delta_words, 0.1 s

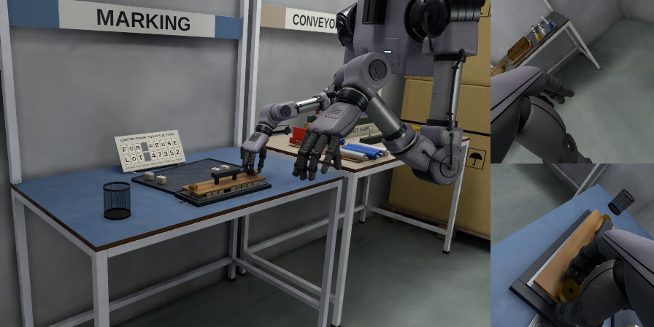R 59 446 1573, 0 100 1, -62 1 -79, 32, tips 15 23 124, 23 71 125, 5 71 125, -11 40 66, -27 38 59. L 167 240 892, 0 100 0, 77 1 64, 96, tips 15 12 123, 26 -105 124, 5 -106 125, -16 -106 122, -40 -102 103. Base. Camera 501, 1 26 97, 100 -5 0

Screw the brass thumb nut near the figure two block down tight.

R left 1 away 1 ccw 24 close 1t500500500i500500500m500500500r500500500l500500500 L right 0t500500500m500500500 B500500500
